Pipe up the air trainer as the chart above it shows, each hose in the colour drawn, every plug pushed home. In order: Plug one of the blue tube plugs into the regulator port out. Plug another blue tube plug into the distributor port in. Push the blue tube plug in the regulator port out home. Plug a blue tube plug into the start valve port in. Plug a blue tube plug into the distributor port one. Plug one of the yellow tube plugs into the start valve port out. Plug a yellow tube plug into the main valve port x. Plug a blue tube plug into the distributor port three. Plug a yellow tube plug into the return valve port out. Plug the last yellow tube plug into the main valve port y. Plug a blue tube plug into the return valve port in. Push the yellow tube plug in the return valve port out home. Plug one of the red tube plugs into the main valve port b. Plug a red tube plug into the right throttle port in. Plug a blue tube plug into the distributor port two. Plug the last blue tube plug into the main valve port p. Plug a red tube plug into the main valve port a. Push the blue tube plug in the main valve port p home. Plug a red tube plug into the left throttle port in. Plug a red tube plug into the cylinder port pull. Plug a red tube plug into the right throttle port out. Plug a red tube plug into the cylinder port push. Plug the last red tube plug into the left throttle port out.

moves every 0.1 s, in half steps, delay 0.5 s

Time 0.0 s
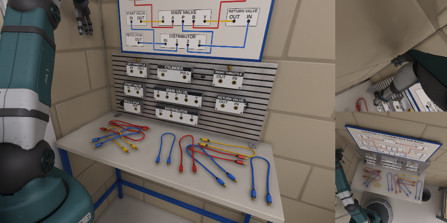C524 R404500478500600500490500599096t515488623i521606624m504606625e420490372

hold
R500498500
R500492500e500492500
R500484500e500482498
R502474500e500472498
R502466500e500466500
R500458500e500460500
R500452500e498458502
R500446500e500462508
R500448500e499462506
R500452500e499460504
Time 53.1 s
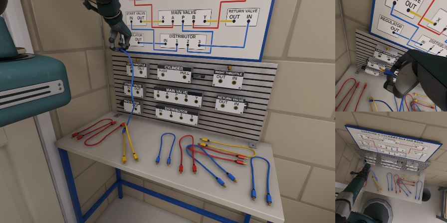C524 R452516445473595516564505577000t518536605i519557607m507545563e433403349

R459586549499524525500
R467586539499528525500
R479586529498530523500
R489584518498530521500
R496584513498532521500
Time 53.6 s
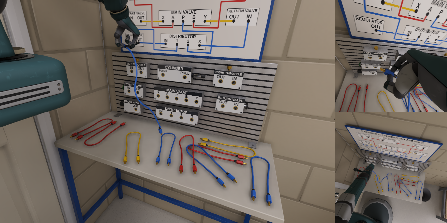C524 R454518447462590523578517560001t518536605i519557607m507545563e434405354

R500584508496534521500
R502582508496534519500
R502582508498532519500
R502584508498532519500
R502584508496534519500
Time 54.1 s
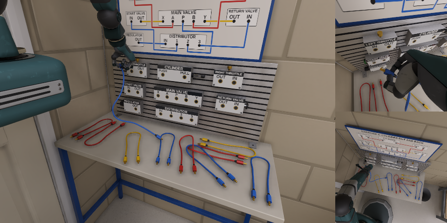C524 R446540457450581532584536540000t518536605i519557607m507545563e437417375

R502584510495534517500
R500584508495534517500
R500586508495534517500
R502584508495534515500
R502584508495534515500
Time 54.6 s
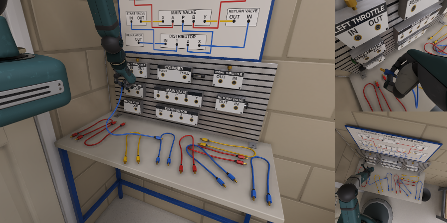C524 R445564460448572546584554510000t518536605i519557607m507545563e439435392

R500584510495536515500
R500580512495534513500
R509560527496526509500
R518534541497514505500
R524514550498506502500
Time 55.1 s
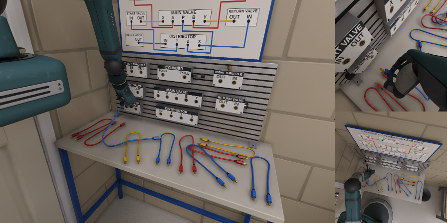C524 R445586463454567558573566482000t518536605i519557607m507545563e440454402

R524504546500502500500
R514500530
R506498511
hold
hold
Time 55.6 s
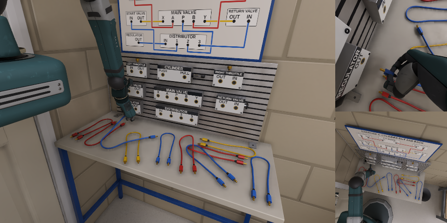C524 R447602471461565565561571465000t518536605i519557607m507545563e440469406

R504500507
R507498515
R509498515
R506498511
R504500507
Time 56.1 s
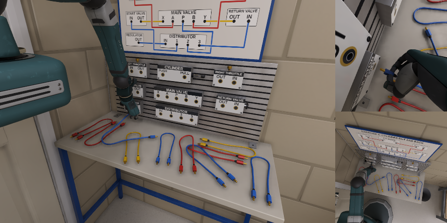C524 R449602476462565565561571464000t518536605i519557607m507545563e441471406

R504500507
R505500507
R505500507
hold
hold
